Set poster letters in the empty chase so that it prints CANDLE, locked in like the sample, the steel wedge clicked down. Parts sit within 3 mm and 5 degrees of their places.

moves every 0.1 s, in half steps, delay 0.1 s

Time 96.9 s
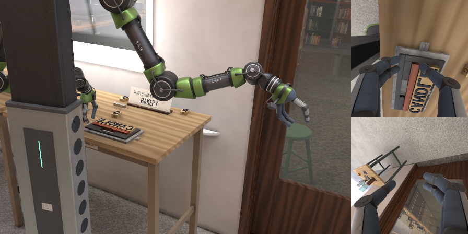C523 R618632567556582490445546570057t500462646i512537646m488536647e494613600 L400683678501600501539499592045t500532645i512470647m488470647e316619622

L514480548522414460500t500521500i500478500m500478500
L518482558519400453500
L520484563517394447500
L522486569508388442500
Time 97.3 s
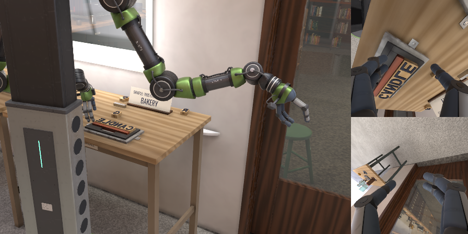C523 R618632567556582490445546570057t500462646i512537646m488536647e494613600 L402680686519597517490485598093t500555646i512446647m488446647e315620623

L524490572501386439500
L523490575490384439500
L523492577483384438500
L526494578475384439500
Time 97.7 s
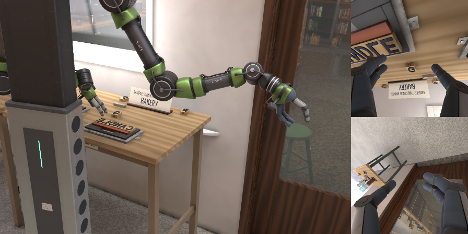C523 R618632567556582490445546570057t500462646i512537646m488536647e494613600 L407678699534588534430500571095t500556645i512445647m488445647e323622626

L527494580468386440500
L527496580461386443500
L526496582457386444500
L526498582453386446500
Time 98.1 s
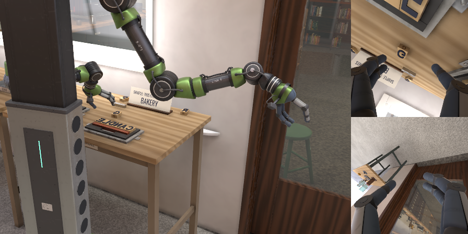C523 R618632567556582490445546570057t500462646i512537646m488536647e494613600 L412677712538582542408537511095t500556645i512445647m488445647e337624632

L527498584452386447500
L528498582452384447500
L528500582452384448500
L527502580454384448500
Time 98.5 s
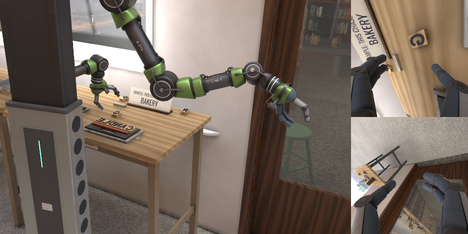C523 R618632568556582490445546570057t500462646i512537646m488536647e494613600 L417677726535583544439556444095t500556645i512445647m488445647e350624644

L525504581456384447500
L525506581459384443500
L527508580463384442500
L526512578468388440500
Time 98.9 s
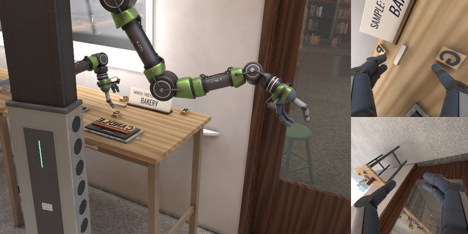C523 R618632568556582490445546570057t500462646i512537646m488536647e494613600 L421678740530584546506546411095t500556645i512445647m488445647e356621656

L525514574472392438500
L520520563478406442500
L515520552485422450500
L510522535492446464500
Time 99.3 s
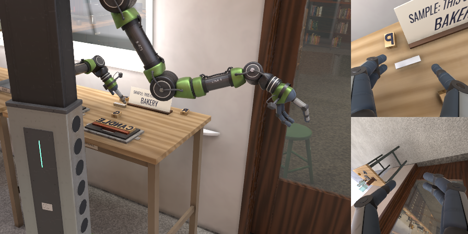C523 R618632568556582490445546570057t500462646i512537646m488536647e494613600 L426681752529582550567520428095t500556645i512445647m488445647e357620661

L505520522496466476500
L502514510
hold
L498502501
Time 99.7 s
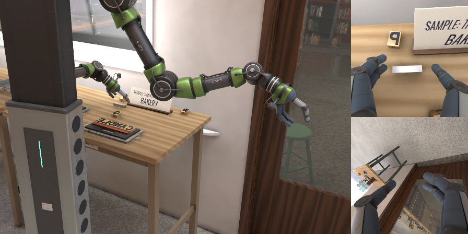C523 R618632568556582490445546570057t500462646i512537646m488536647e494613600 L427684756530579553582508443095t500556645i512445647m488445647e356620662

hold
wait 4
L497498497
hold
hold
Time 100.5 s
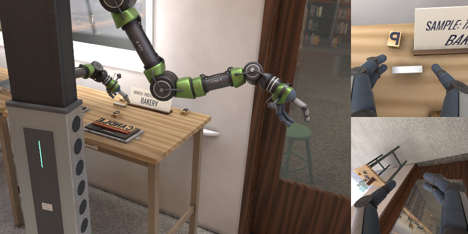C523 R618632568556582490445546570057t500462646i512537646m488536647e494613600 L427685756530579553582508443095t500556645i512445647m488445647e356620662

hold
L495502498
L493508499502498499500
L491518499
L493524499t500499500i500502500m500502500
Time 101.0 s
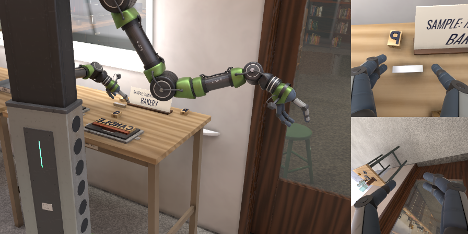C523 R618632568556582490445546570057t500462646i512537646m488536647e494613600 L426685756530579554582508443095t500556645i512445647m488445647e356620662

L495528498t500496500
L497528499i500502500
L497526499t500489500i500510500m500509500
L497520499t500488500i500511500m500511500
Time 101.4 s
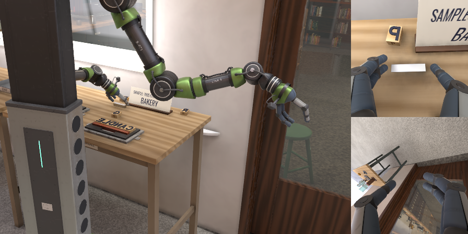C523 R618632568556582490445546570057t500462646i512537646m488536647e494613600 L426690756530579554582508443089t500553645i512447647m488446647e356620662

L497512499t500495500i500511500m500511500
Lt500495500i500505500m500498500
Lt500499500i500500499m500500499
Lt500493500i500502500m500504500
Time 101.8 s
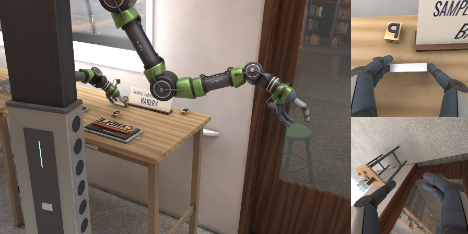C523 R618632568556582490445546570057t500462646i512537646m488536647e494613600 L426692756530579554582508443074t500545645i512458647m488451647e357620663

Lt500488499i500507500m500511500
Lt500485498i500510499m500514500
Li500508499
Lt500485498i500508499m500519499
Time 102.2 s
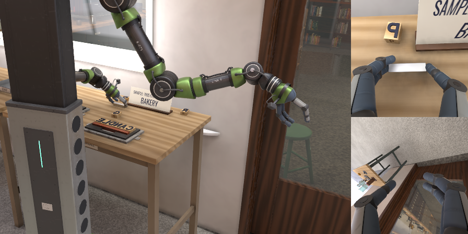C523 R618632568556582490445546570057t500462646i512537646m488536647e494613600 L426692756530579554582508443067t500541645i512465646m488450647e357620663

L498492494m500520499
L497482488
L497470467t500488499i500501500m500516499
L498458434t500491499i500497500m500514499
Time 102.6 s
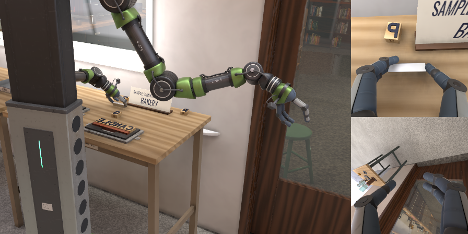C523 R618632568556582490445546570057t500462646i512537646m488536647e494613600 L426691755530579554582508443064t500541645i512470646m488450647e356620662

L498452397t500493500i500496501m500513500
L497454363t500495500i500495501m500512500
L495460344i500496501m500511500
L496468335t500491500i500499500m500516500
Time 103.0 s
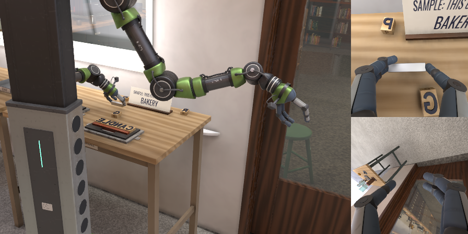C523 R618632568556582490445546570057t500462646i512537646m488536647e494613600 L426684738530579554582508443067t500542645i512466646m488450646e350623649

L495474333t500486498i500504499m500519499
L495480333t500485498i500506499m500520499
L494484331
L496488330t500487498i500502499m500517499
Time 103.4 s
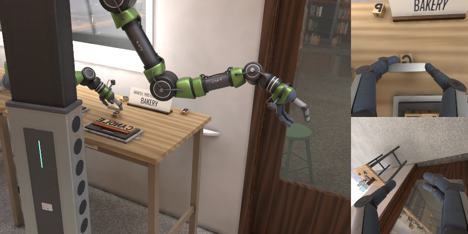C523 R618632568556582490445546570057t500462646i512537646m488536647e494613600 L426680711529579554582508444064t500541645i512469646m488450646e337624630

L496492330t500490499i500498500m500515500
L496496330t500493500i500495501m500513500
L496502339t500495500i500494501m500512500
L495508353t500495500m500511500
